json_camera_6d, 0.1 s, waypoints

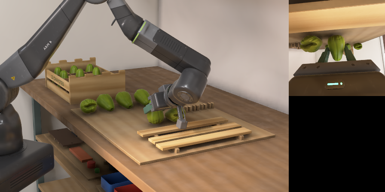R 33 40 1514, -41 29 86, -88 13 -46, 49. Camera 505, 1 -96 -27
{"arm": {"position": [0.033, 0.040, 1.514], "rotation": [0.245, 0.948, -0.201, -0.878, 0.129, -0.462], "gripper": 0.049}}

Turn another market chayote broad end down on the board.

{"arm": {"position": [0.033, 0.041, 1.514], "rotation": [0.235, 0.954, -0.188, -0.878, 0.126, -0.461], "gripper": 0.065}}
